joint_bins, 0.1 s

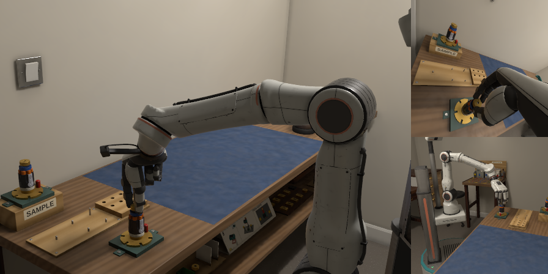R joints 35 -5 115 -48 52 47, 449 -360 118, 0 -2 -100, 25 -97 2, 16, tips 17 47 176, 34 84 177, 8 85 177, -14 60 79, -31 59 72. Torso joints 337. Base. Camera 380 789 703, -9 -94 -33, -100 8 3

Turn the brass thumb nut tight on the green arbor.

122 137 119 114 154 151 1 129 128 128 128 128 128 128 128 128 128 128 128 128 128 128 128 128 128 128
